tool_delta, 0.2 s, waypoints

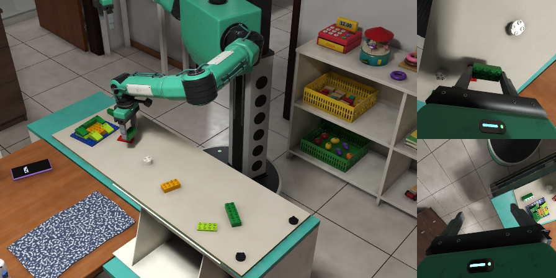R -459 900 2112, 1 100 0, 51 0 -86, 110. L -318 1132 1597, 1 100 0, -39 0 -92, 63. Base. Camera 1224, -1 59 81, 100 1 0

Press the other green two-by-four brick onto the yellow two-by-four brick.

R500500500 L438487500499499508490 B500500500
